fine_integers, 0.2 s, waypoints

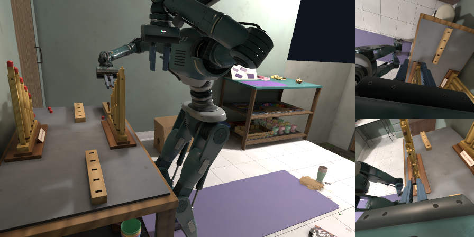R 399 -176 199, -1 83 -56, 100 1 0, 11. L 316 315 365, 0 0 -100, 100 2 0, 31. Base. Camera 563 1011 456, -40 -85 -33, -91 40 8
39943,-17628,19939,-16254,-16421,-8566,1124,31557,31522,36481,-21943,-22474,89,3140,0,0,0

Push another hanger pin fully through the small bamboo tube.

39901,-16209,19932,-16263,-16394,-8590,31,31568,31530,36470,-21942,-22472,92,3140,-10,20,3
